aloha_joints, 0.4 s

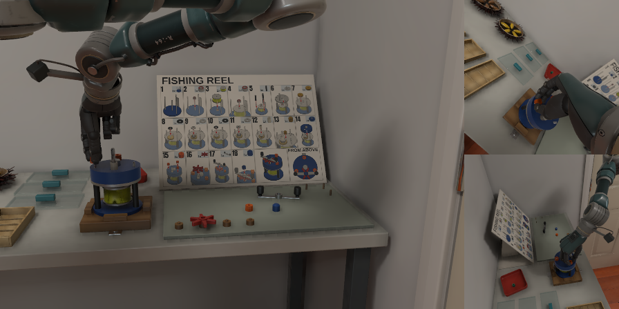R joints 98 66 -115 124 -131 50 -119, 489 -175 138, 0 1 -100, 97 26 0, 7, tips 16 36 125, 24 58 125, 6 58 125, -10 42 57, -22 41 52. Torso joints 774. Base. Camera -369 -321 361, 96 -14 -26, -14 -99 1
[1.705, 1.144, -2.004, 2.171, -2.283, 0.877, -2.080, 0.07, 0.016, 0.036, 0.125, 0.024, 0.058, 0.125, 0.006, 0.058, 0.125, -0.010, 0.042, 0.057, -0.022, 0.041, 0.052, 0.774, 0.000, 0.000, 0.000]

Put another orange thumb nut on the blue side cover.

[1.701, 1.142, -2.005, 2.162, -2.282, 0.871, -2.085, 0.00, 0.017, 0.045, 0.122, 0.023, 0.053, 0.125, 0.006, 0.053, 0.124, -0.011, 0.042, 0.057, -0.021, 0.041, 0.052, 0.774, 0.000, 0.000, 0.000]
